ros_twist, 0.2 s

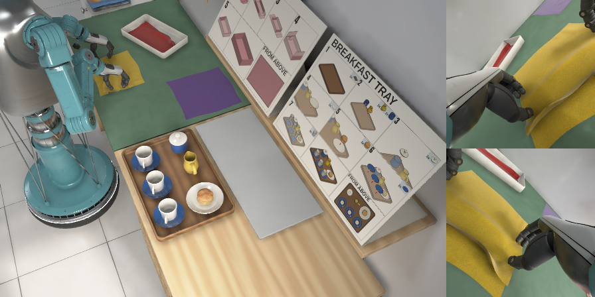R 304 -164 19, 0 0 -100, 95 -32 0, 35, tips 15 22 125, 22 72 125, 4 72 125. L 374 38 18, 0 -1 -100, -95 33 -1, 35, tips 15 -22 124, 21 -71 126, 4 -72 125. Base. Camera -395 -1561 1392, 44 46 -77, 72 -70 -1

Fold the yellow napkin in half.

right_twist: {linear: {x: 0.000, y: 0.000, z: -0.011}, angular: {x: 0.00, y: 0.00, z: 0.00}}
right_gripper: {position: 0.035}
right_thumb: {thumb_x: 0.000, thumb_y: 0.000, thumb_z: 0.000}
right_index: {index_x: 0.000, index_y: 0.000, index_z: 0.000}
right_middle: {middle_x: 0.000, middle_y: 0.000, middle_z: 0.000}
left_twist: {linear: {x: 0.000, y: 0.000, z: -0.012}, angular: {x: 0.00, y: 0.00, z: 0.00}}
left_gripper: {position: 0.035}
left_thumb: {thumb_x: 0.000, thumb_y: 0.000, thumb_z: 0.000}
left_index: {index_x: 0.000, index_y: 0.000, index_z: 0.000}
left_middle: {middle_x: 0.000, middle_y: 0.000, middle_z: 0.000}
cmd_vel: {linear: {x: 0.000, y: 0.000}, angular: {z: 0.00}}
